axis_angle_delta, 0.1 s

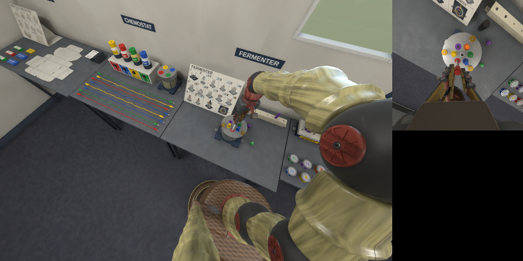R 481 152 1068, 0 0 -100, 54 -84 0, 16. Base. Camera 33 218 1722, 40 17 -90, 40 -92 0

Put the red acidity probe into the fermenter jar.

position: -0.1 -0.1 -1.0; gripper: 1.1
base: 0.0 0.0 0.0
